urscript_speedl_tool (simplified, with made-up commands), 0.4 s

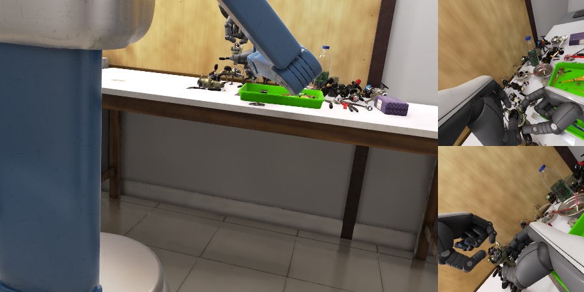R 94 148 1937, -68 11 73, 73 9 67, 23, tips 21 43 176, 33 87 178, 9 88 177, -15 61 79, -31 59 72. L 86 88 1955, 1 99 -14, -70 -9 -71, 15, tips 24 -41 154, 25 -92 157, 9 -62 105, -14 -58 94, -30 -56 84. Camera 1040, 2 28 96, 100 -8 0

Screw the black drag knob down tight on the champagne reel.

right: speedl(in_tool([-0.001, -0.001, 0.000, -0.02, -0.02, 0.02]), a=5)
right: rq_move(241)
right: set_thumb([0.000, 0.000, 0.000])
right: set_index([0.000, 0.000, 0.000])
right: set_middle([0.000, 0.000, 0.000])
right: set_ring([0.000, 0.000, 0.000])
right: set_little([0.000, 0.000, 0.000])
left: speedl(in_tool([-0.013, 0.027, -0.081, 0.00, 0.00, 0.00]), a=5)
left: rq_move(225)
left: set_thumb([0.000, 0.000, 0.000])
left: set_index([0.000, 0.000, 0.000])
left: set_middle([0.000, 0.000, 0.000])
left: set_ring([0.000, 0.000, 0.000])
left: set_little([0.000, 0.000, 0.000])
